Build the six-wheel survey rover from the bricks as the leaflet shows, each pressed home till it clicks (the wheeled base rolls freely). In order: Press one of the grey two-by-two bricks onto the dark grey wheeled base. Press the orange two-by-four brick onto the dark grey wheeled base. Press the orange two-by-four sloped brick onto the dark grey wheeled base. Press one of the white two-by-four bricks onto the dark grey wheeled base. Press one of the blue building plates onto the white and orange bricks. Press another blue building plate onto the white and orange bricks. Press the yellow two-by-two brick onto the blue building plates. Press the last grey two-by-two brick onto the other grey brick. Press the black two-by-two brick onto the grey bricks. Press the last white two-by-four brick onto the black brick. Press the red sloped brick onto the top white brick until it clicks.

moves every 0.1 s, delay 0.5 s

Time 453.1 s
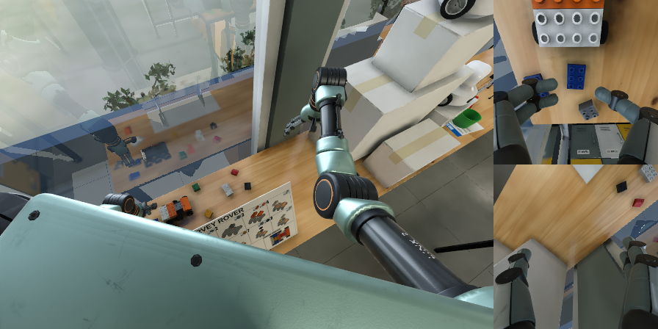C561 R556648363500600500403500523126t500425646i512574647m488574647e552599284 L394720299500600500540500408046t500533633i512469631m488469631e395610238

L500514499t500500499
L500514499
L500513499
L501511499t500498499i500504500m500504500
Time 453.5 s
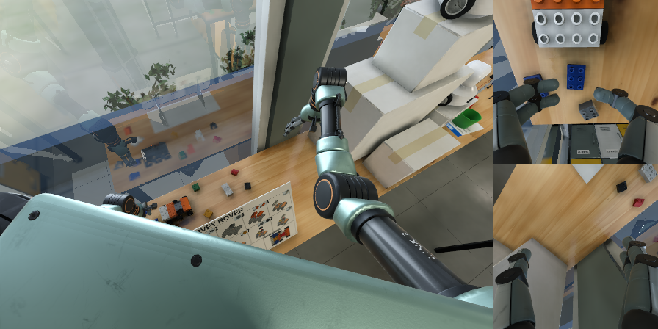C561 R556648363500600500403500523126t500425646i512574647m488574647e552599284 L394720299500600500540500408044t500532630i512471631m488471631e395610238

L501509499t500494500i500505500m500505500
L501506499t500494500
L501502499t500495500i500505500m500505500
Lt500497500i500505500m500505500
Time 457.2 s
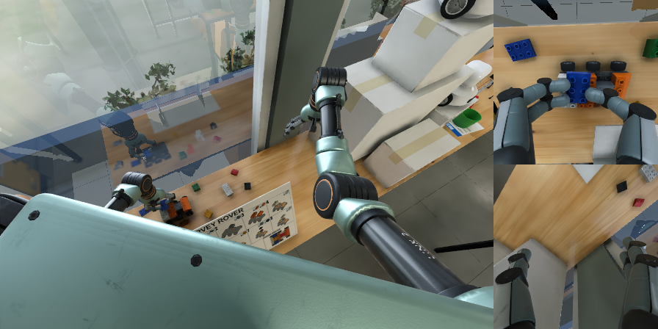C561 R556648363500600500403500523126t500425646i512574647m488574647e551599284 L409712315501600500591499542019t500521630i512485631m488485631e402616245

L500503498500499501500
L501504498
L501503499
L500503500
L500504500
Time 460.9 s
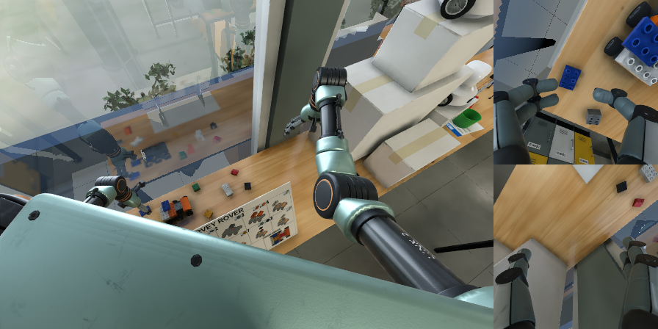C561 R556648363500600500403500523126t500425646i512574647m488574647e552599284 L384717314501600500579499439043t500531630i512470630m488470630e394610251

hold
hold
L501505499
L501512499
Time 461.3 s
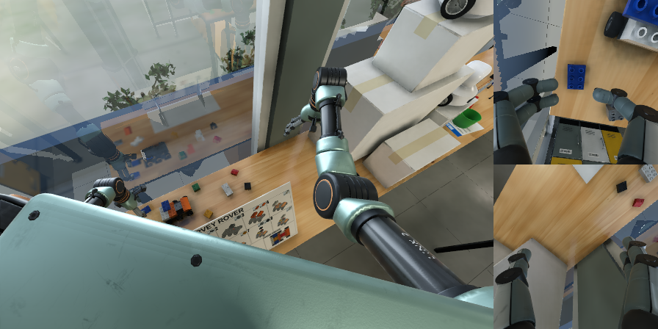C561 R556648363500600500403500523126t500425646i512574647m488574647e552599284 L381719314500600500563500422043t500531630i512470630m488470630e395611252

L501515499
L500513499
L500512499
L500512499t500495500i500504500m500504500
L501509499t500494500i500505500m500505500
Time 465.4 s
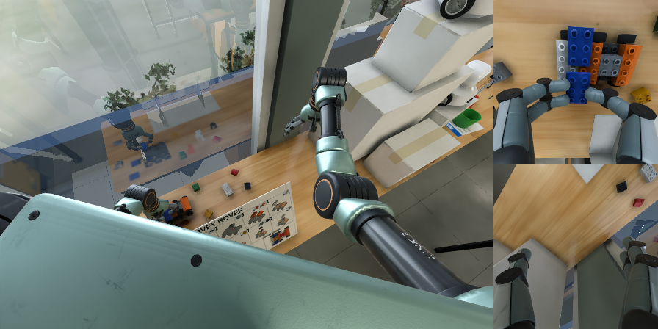C561 R556648363500600500403500523126t500425646i512574647m488574647e552599284 L415712304501600501589499545019t500521630i512485631m488485631e402615235

L501498499
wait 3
L499504500
L499507501
L499507502
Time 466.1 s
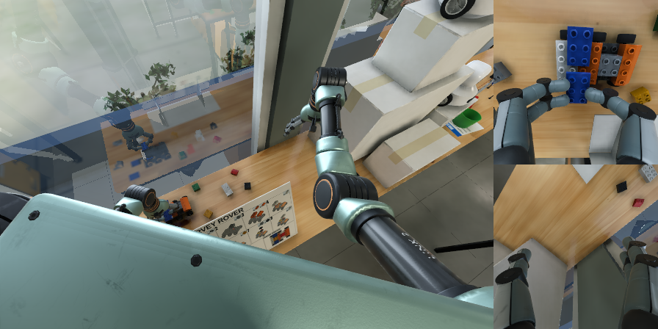C561 R556648363500600500403500523126t500425646i512574647m488574647e552599284 L415712304502600501589498545019t500521630i512485631m488485631e402615235

L499505501
L500504500
L501504499
L501505499
L500507499
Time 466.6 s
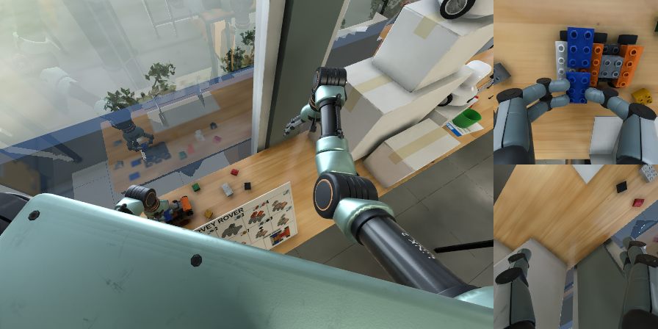C561 R556648363500600500403500523126t500425646i512574647m488574647e552599284 L415714304502600501589498545019t500521630i512485631m488485631e403615236

L500509499
L500510499
L499509498500500501500
hold
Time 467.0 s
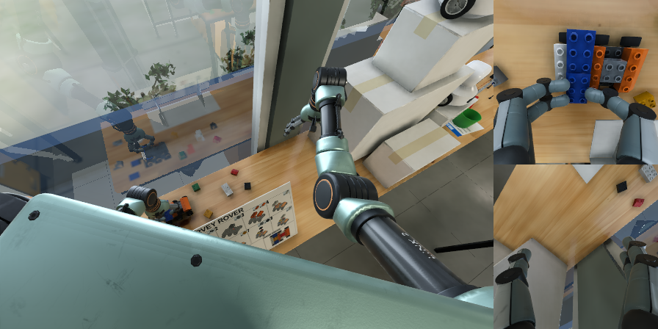C561 R556648363500600500403500523126t500425646i512574647m488574647e552599284 L415716305502600500590498545019t500521630i512485631m488485631e404616237

hold
hold
L498504498
L498501498499500500500t500492498i500507498m500507498
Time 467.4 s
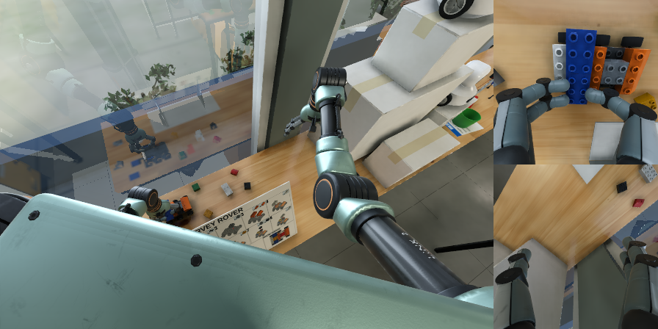C561 R555648363500600500403500523126t500425646i512574647m488574647e551599285 L415718306502600501590498544019t500521628i512484630m488484630e405617238

L498499498t500497499i500502499m500502499
L499497498t500501500i500499500m500499500
Lt500503499i500498499m500498499
L500495499t500504500i500496500m500496500
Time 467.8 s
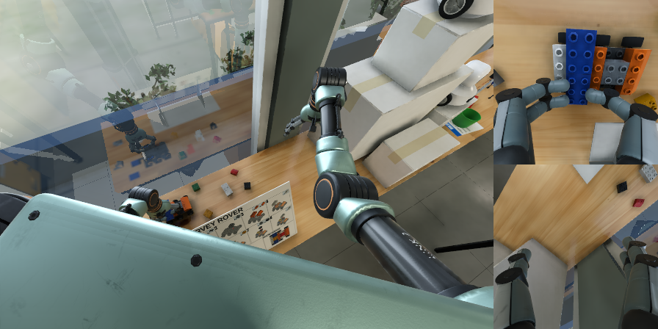C561 R555648364500600500403500523126t500425646i512574647m488574647e551599285 L415718306501600502590498544019t500521628i512484630m488484629e405617238

L501489498t500509501i500490500m500490500
L501481498500500501500t500508501i500488501m500488501
L501478499
L500480500499500501500i500494500
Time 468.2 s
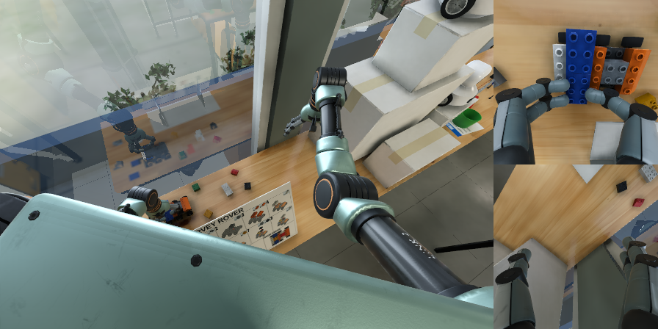C561 R556648363500600500403500523126t500425646i512574647m488574647e552599284 L415717305501600501590499544020t500521628i512484630m488484630e405617237

L500488499i500497500m500497500
hold
hold
hold
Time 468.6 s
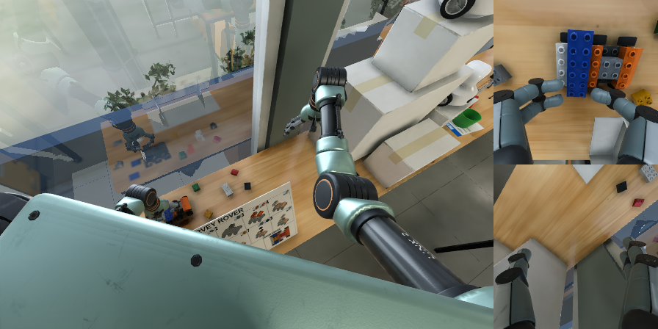C561 R556648363500600500403500523126t500425646i512574647m488574647e552599284 L415712305500600501590499544038t500529629i512475630m488474630e403615236

Lt500500501i500499501m500499501
L501499499t500505506i500494506m500495506
Lt500518515i500481514m500481514
Lt500532517i500466516m500466516
Lt500537510i500463510m500463510
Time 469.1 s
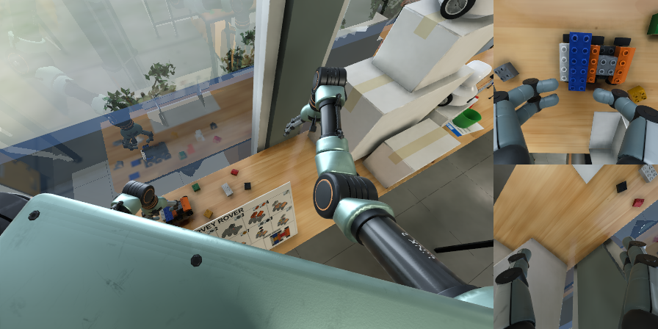C561 R556648363500600500403500523126t500425646i512574647m488574647e552599284 L415708305500600500590500544043t500531629i512470630m488470630e400613235

Li500475503
Lt500515498i500488499m500488499
hold
Lt500502500
L501497499t500495500i500504500m500504500
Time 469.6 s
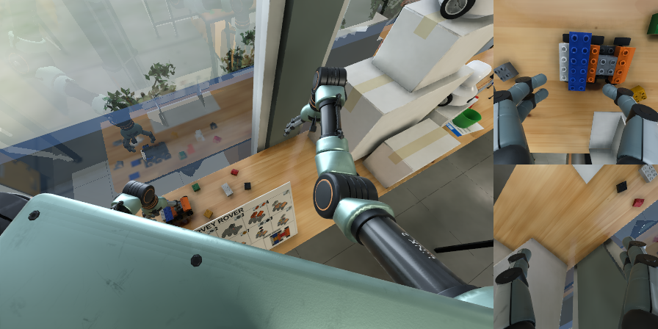C561 R556648363500600500403500523126t500425646i512574647m488574647e552599284 L415708305500600500590500544078t500547643i512452644m488452644e400613236

L501489499t500487500i500512500m500512500
L500478499500501500500t500488500i500512500m500512500
L499461499500504500500t500490500i500511500m500511500
L502448499500509500500t500493500i500511500m500511500
L512445500500516500500t500494500i500512500m500512500
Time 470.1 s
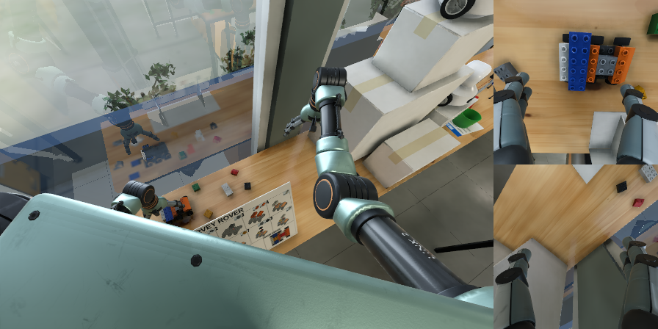C561 R556648363500600500403500523126t500425646i512574647m488574647e552599284 L415708305500600500590500544126t500575645i512426646m488427646e400613236

L523456501500520500500t500495500i500511500m500511500
L532481502500521500500t500494500i500511500m500511500
L538506504500519500500t500493500i500512500m500512500
L543522504500518499500t500492500i500512500m500512500
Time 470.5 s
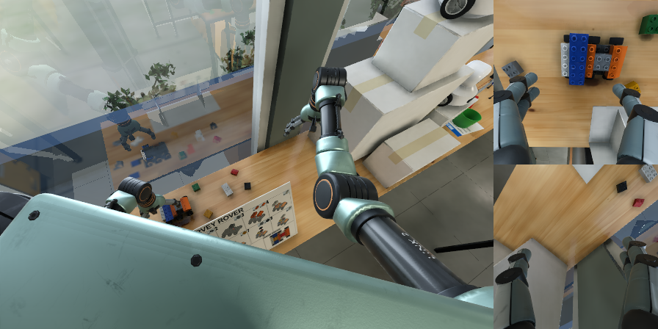C561 R556648363500600500403500523126t500425646i512574647m488574647e552599284 L415700305500600500591500542106t500562646i512439647m488439647e394608235

L547528504500520500500t500491500i500512500m500512500
L548532504500522500500t500491500i500505500m500505500
L549536504500524500500t500491500i500505500m500505500
L544539504500524500500t500491500i500504500m500504500
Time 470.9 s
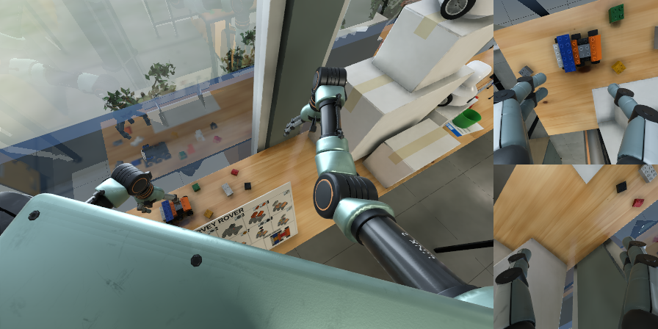C561 R556648363500600500403500523126t500425646i512574647m488574647e552599284 L423683306499600501598500518086t500555646i512452647m488452647e389604237

L538545503500523500500t500497500i500501500m500501500
L525542502501520500500t500496499i500505499m500505499
L512533500501515500500i500501500m500501500
L503520499501509500500t500495500i500501500
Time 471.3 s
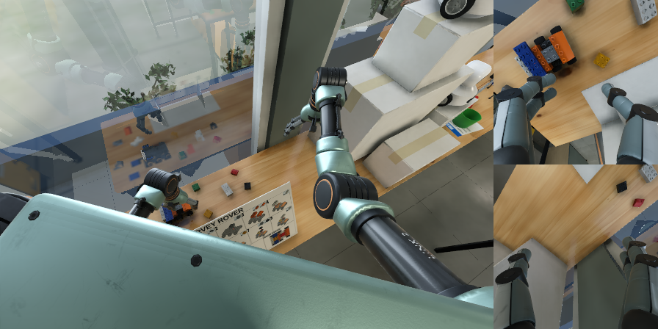C561 R556648363500600500403500523126t500425646i512574647m488574647e551599284 L440694308500600500599500490063t500545646i512465647m488465647e418622233

Lt500498500i500501500m500501500
L499501498t500493499i500505499m500505499
Lt500499500i500501500m500501500
Lt500498500i500499500m500499500
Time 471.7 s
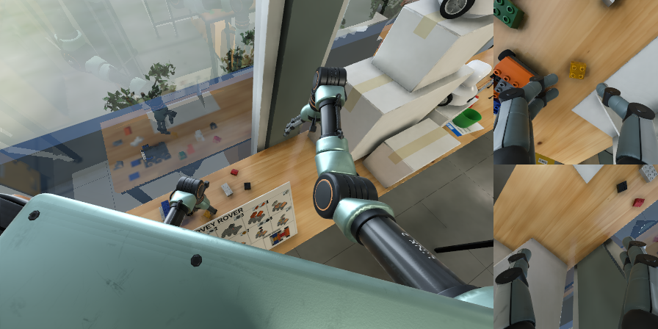C561 R555648363500600500403500523126t500425646i512574647m488574647e551599284 L455710310500600499592500462054t500539646i512467647m488467647e439627237

hold
hold
L499500500
hold
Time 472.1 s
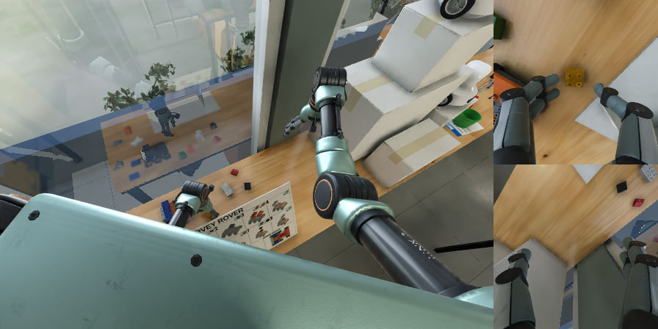C561 R556648363500600500403500523126t500425646i512574647m488574647e551599284 L457717310500600500587500451049t500535645i512469647m488469647e440628238

hold
L500499499
hold
hold
L500504499
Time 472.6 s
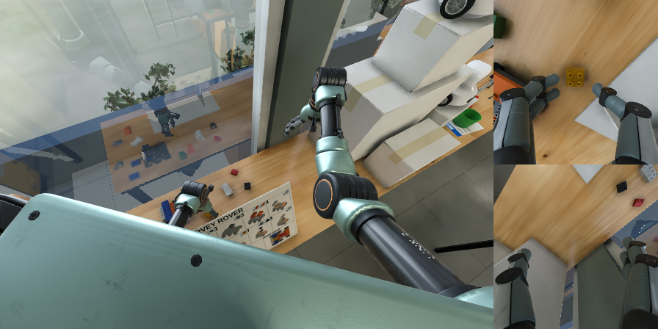C561 R556648363500600500403500523126t500425646i512574647m488574647e551599284 L456717310500600500588500452046t500532645i512469646m488469646e440628238

L500510499500499500500
L500515499
L500517499t500497500i500503500m500503500
L500515499t500496500i500505500m500505500
L500511499t500496500
L501505500t500496500i500505500m500505500
Lt500496500i500504500m500505500
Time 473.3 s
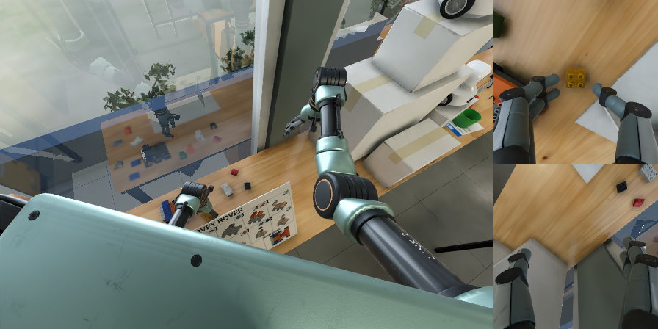C561 R556648363500600500403500523126t500425646i512574647m488574647e551599284 L456720310500600500588500452046t500532645i512469646m488469646e440628239

L500499499t500496500i500504500
Lt500496500i500504500m500504500
Lt500496500i500504500m500504500
Lt500501500i500504500m500505500
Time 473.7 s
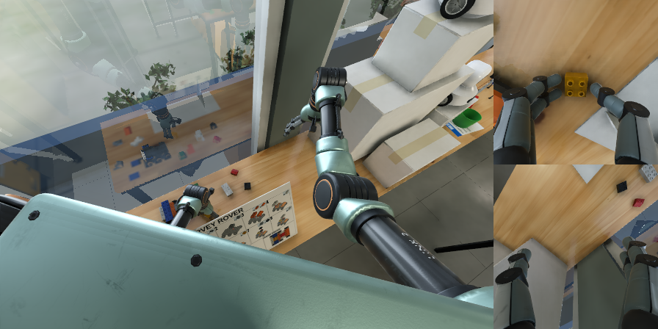C561 R556648363500600500403500523126t500425646i512574647m488574647e551599284 L456726310500600500588500453039t500529645i512473646m488473646e441628242

Lt500496499i500503499m500503499
Lt500485495i500510497m500510497
L500498499t500474489i500517493m500517493
L500490499t500471487i500520492m500520492
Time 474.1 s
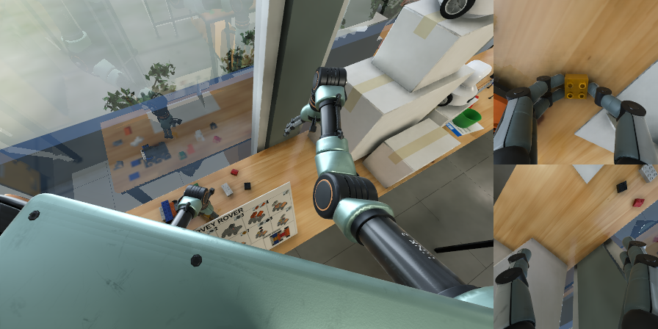C561 R556648363500600500403500523126t500425646i512574647m488574647e551599284 L456726310500600500588500452029t500524645i512478646m488478647e441628242

L499480499500499500500i500522491m500522491
L491466499500494500500i500522492
L479457499500486501500
L463462500500477501500
L450475500500470500500
L442484501500466500500
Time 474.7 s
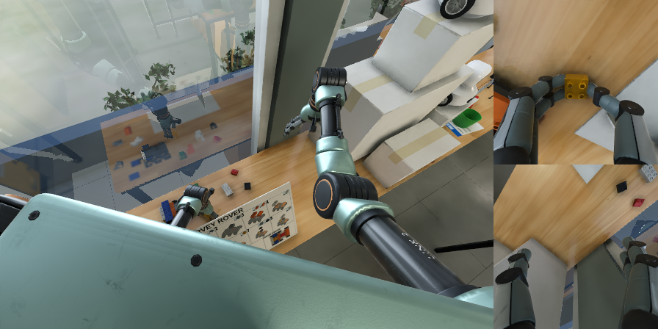C561 R556648363500600500403500523126t500425646i512574647m488574647e551599284 L456725310500600500588500452025t500522645i512479646m488480646e441628242

L441488501500465501500
L441492501500465501500
L444497500500467501500
L460504499499474501500
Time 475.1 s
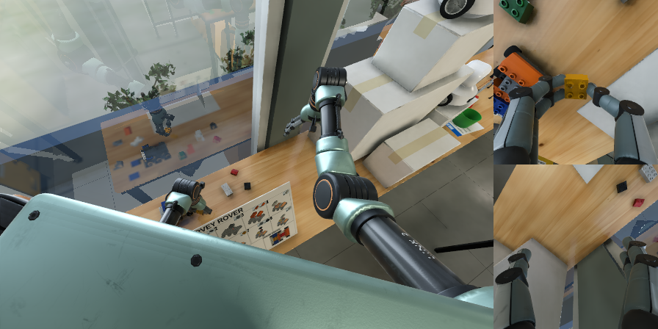C561 R555648363500600500403500523126t500425646i512574647m488574647e551599284 L450712310500600500593501464025t500522645i512479646m488480646e431626236

L480509499500483501500
L494508499500491501500
L499503499
hold
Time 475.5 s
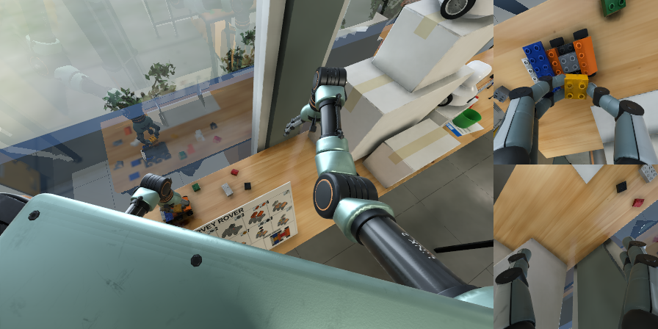C561 R556648363500600500403500523126t500425646i512574647m488574647e552599284 L424706310499600500598501517025t500522645i512479646m488480646e408619238

hold
L500501499501501500500
L500503499
L500504498
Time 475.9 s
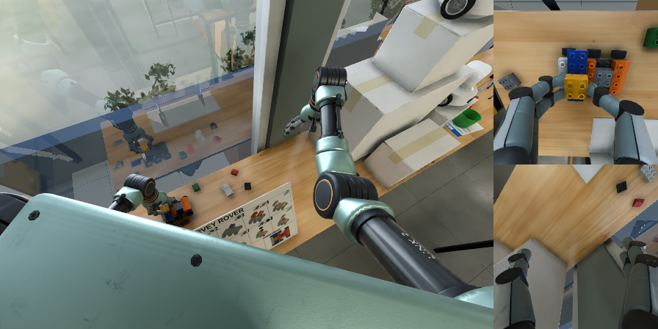C561 R556648363500600500403500523126t500425646i512574647m488574647e552599284 L413708310498600499590502543025t500522645i512479646m488480646e402615240

L500503499
L501503499
L501504499
L501505499
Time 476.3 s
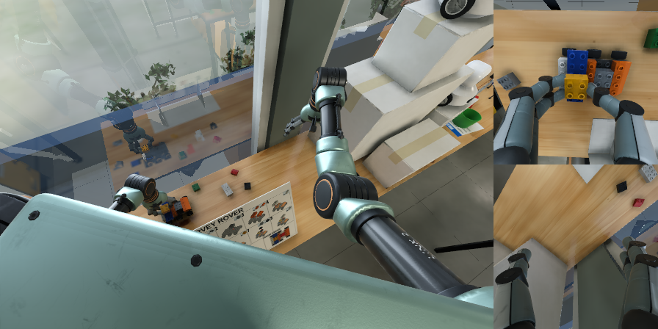C561 R556648363500600500403500523126t500425646i512574647m488574647e552599284 L413709310498600499590503544025t500522645i512479646m488480646e402615240

L500506499
L500508499
L500509499
L500508499500500500500
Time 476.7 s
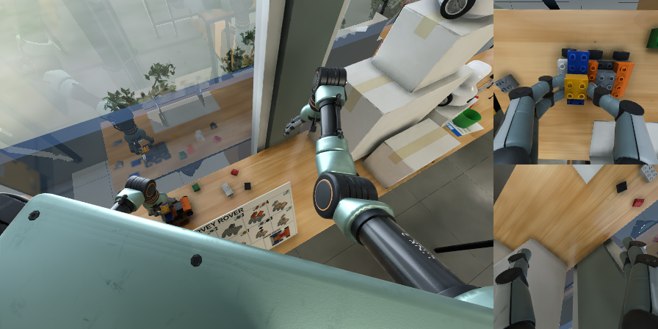C561 R556648363500600500403500523126t500425646i512574647m488574647e552599284 L412711310498600499590502544025t500522645i512479646m488480646e403616241

hold
hold
hold
L498504498
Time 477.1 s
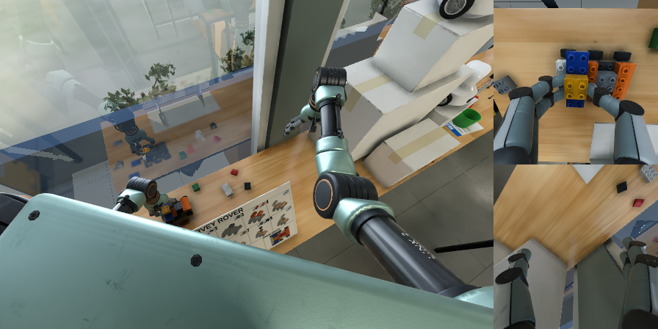C561 R555648363500600500403500523126t500425646i512574647m488574647e551599284 L412713311498600500590502543025t500522644i512479646m488480646e404617242

L498502498t500480492i500516495m500516495
L498500498t500493498i500506499m500506499
L498498498t500501500i500499500m500499500
L499498498t500502500i500498500m500498500
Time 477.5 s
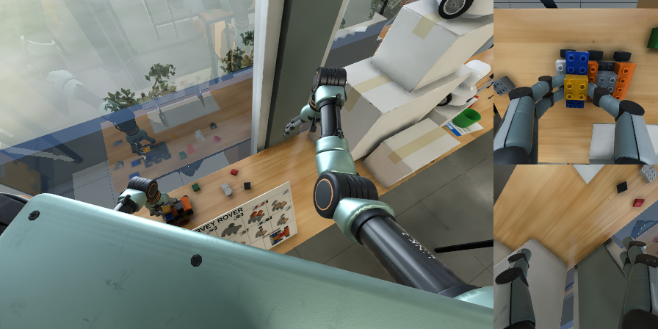C561 R555648364500600500403500523126t500425646i512574647m488574647e551599285 L412713312498600500590502543025t500521644i512479646m488480646e404617242

L500496499t500502500i500497500m500497500
L501487499t500503500i500496500m500496500
L500474499500502500500t500504500i500495500m500495500
L495456496500508500500t500506500i500493500m500493500
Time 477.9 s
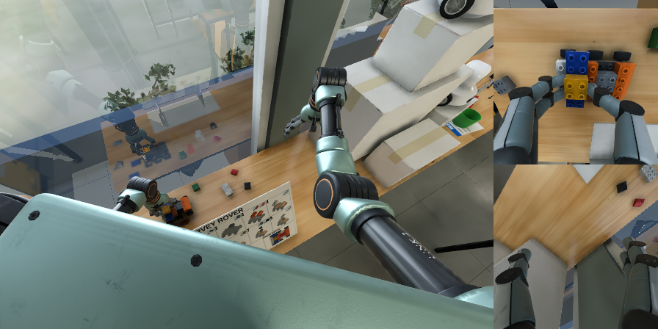C561 R556648363500600500403500523126t500425646i512574647m488574647e552599284 L413712311498600500590502543026t500522644i512479646m488479646e404617241

L489447490500516500500t500505501
L475470478500527499500t500504501m500496500
L462502467499535499500
L454525462499540499500
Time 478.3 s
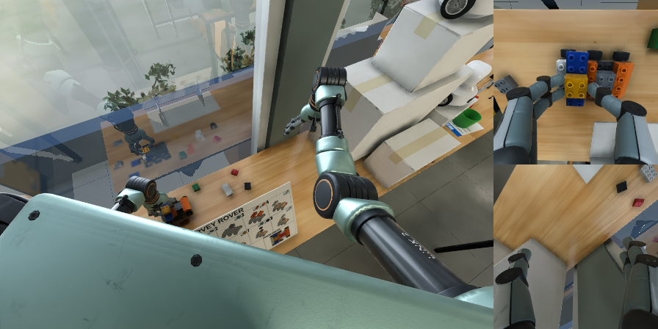C561 R556648363500600500403500523126t500425646i512574647m488574647e552599284 L413711311498600500590502543031t500525645i512476646m488477646e402616240

L455533463500539499500t500501500
L458535466500537499500
L461534467500536499500
L471529475500530500500
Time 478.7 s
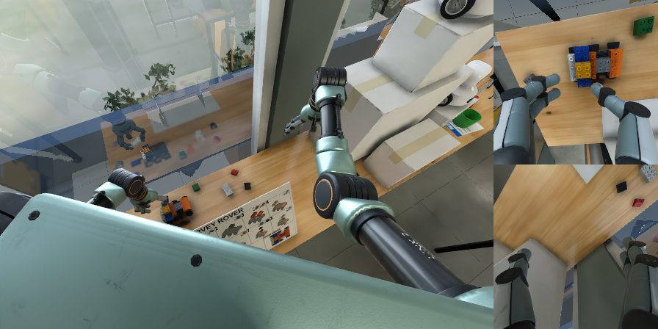C561 R556648363500600500403500523126t500425646i512574647m488574647e552599284 L408694307498600500597502523044t500531645i512469647m488470646e385601238

L482523484500521500500
L493514494500512500500
hold
L501500499
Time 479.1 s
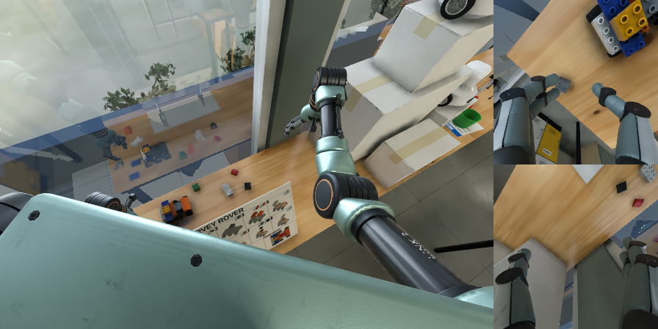C561 R556648363500600500403500523126t500425646i512574647m488574647e552599284 L390707292500600500595500469046t500532646i512469647m488469646e381594234

hold
hold
hold
L500505499
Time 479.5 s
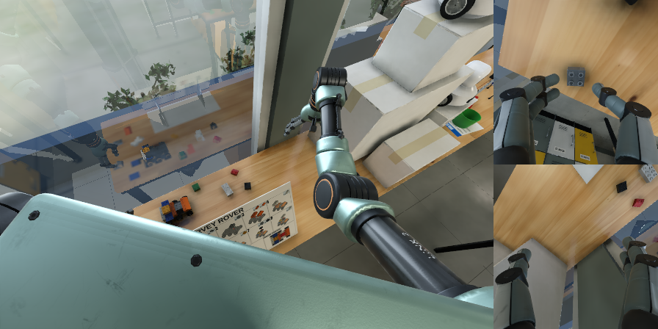C561 R556648363500600500403500523126t500425646i512574647m488574647e552599284 L381717285501600500581499441046t500533646i512469647m488469646e385598233

L501511499500499500500
L501515499
L501516499t500496500i500504500m500504500
L501515499t500495500i500505500m500505500
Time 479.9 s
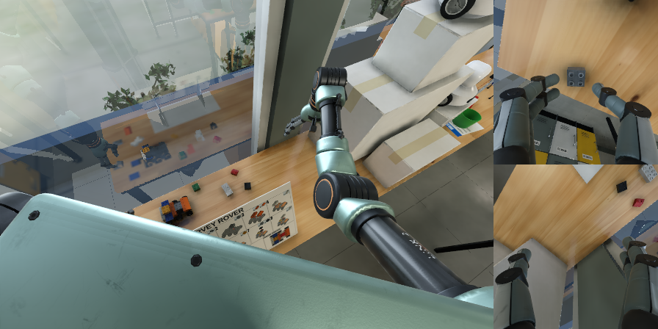C561 R556648363500600500403500523126t500425646i512574647m488574647e552599284 L381717285500600500580500440046t500533646i512469647m488469646e385599233

L501511499t500495500
Lt500495500i500505500m500505500
L501501500t500495500i500505500m500505500
Lt500495500i500505500
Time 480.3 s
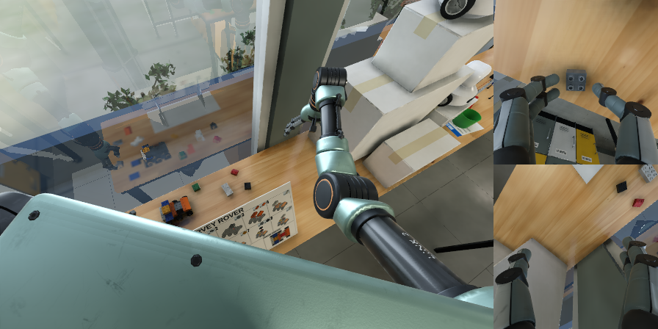C561 R556648363500600500403500523126t500425646i512574647m488574647e552599284 L381721285501600500580499441046t500533646i512469647m488469646e388602233

Lt500495500i500505500m500505500
Lt500497500i500505500m500505500
Li500501500m500501500
Lt500488495i500508497m500508497
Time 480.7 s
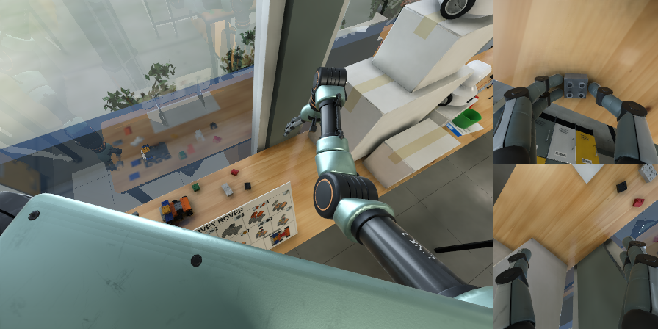C561 R556648363500600500403500523126t500425646i512574647m488574647e552599284 L381726285501600500580499441035t500527646i512475647m488475646e392607235

Lt500477490i500516494m500515494
L500497498t500471486i500522491m500521492
L500489499m500521492
L501478500i500523491
L509464506501502501500m500522492
L519457511500505501500
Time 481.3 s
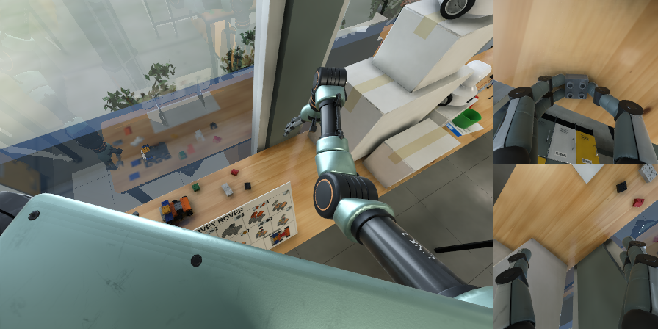C561 R556648363500600500403500523126t500425646i512574647m488574647e552599284 L381727285500600500580500441028t500523646i512478647m488478647e392607235

L532461520500510500500
L541472527500513500500
L546480532501514500500
L548484533500514500500
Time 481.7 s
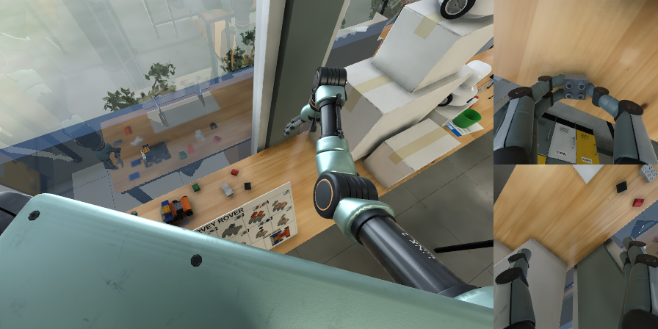C561 R556648363500600500403500523126t500425646i512574647m488574647e552599284 L381722285500600500580500441025t500521645i512478646m488478646e389603234

L548486532500513500500
L548487532501514500500
L547490532501514501500
L545494530501513501500
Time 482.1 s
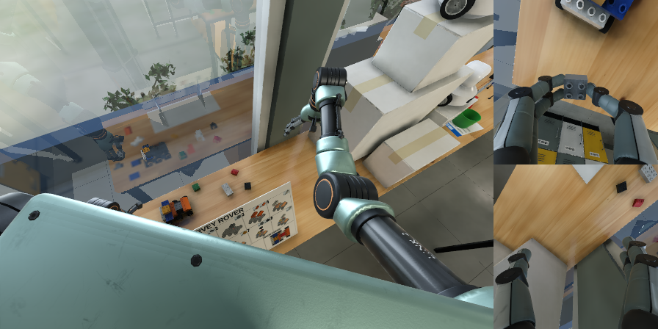C561 R556648363500600500403500523126t500425646i512574647m488574647e552599284 L392708293499600500573501431025t500521645i512479646m488479646e383597234

L530504519500510500500
L514512508500507500500
L503511501
hold
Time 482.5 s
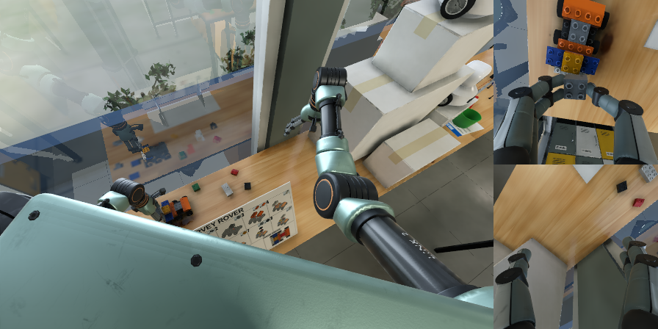C561 R556648363500600500403500523126t500425646i512574647m488574647e552599284 L411702306499600501558501418025t500521645i512479646m488479646e393608236

hold
hold
hold
hold
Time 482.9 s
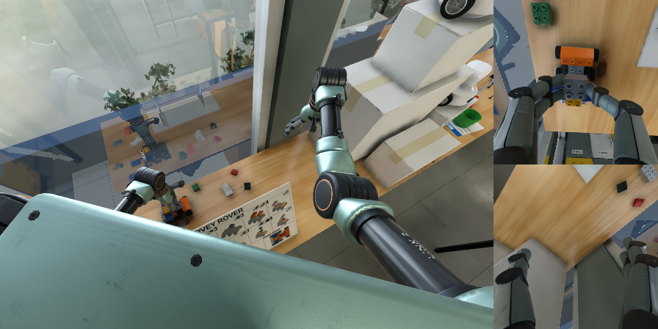C561 R556648363500600500403500523126t500425646i512574647m488574647e551599284 L423704315499600502545502411025t500521645i512479646m488479646e407619241

hold
L501498499
hold
hold
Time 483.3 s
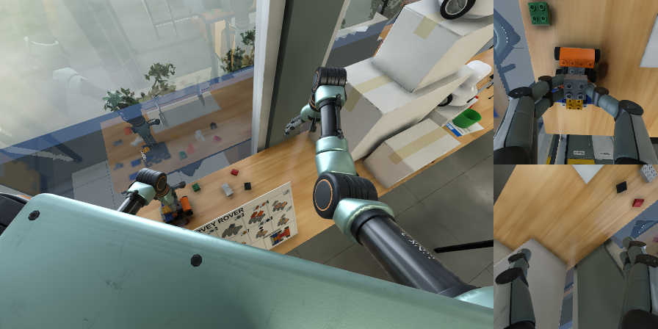C561 R556648363500600500403500523126t500425646i512574647m488574647e552599284 L423705316499600502544502410025t500521645i512479646m488479646e408619241

L501499499
hold
L501502499t500474488m500522491
L500508498501501500500
